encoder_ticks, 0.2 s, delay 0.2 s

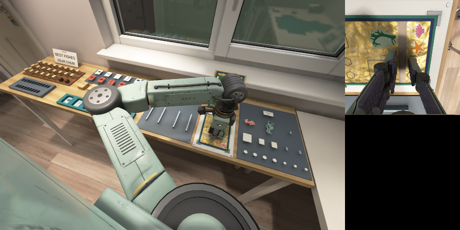R joints -70 91 85 130 -94 -93 22, 592 31 25, 0 0 -100, -99 -14 0, 19. Torso joints 574. Base. Camera 224 36 544, 56 30 -77, 46 -89 0
1253,3087,3016,3526,978,991,2293,19,574,0,0,2048

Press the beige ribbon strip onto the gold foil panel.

1185,3089,3013,3543,1019,1015,2341,19,571,0,0,2048
